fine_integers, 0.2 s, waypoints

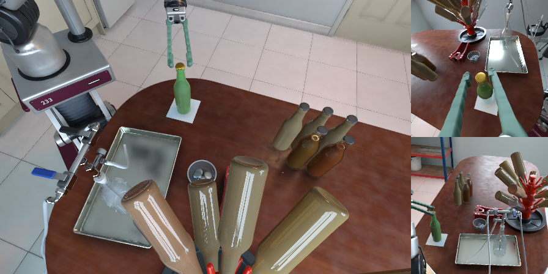R 352 361 239, 72 -39 -58, -48 -88 0, 42. Camera 856 88 732, -40 31 -86, 57 82 3
35210,36085,23865,25220,-6452,13044,4164

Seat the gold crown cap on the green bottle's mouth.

35228,36070,23844,25217,-6450,13049,4187
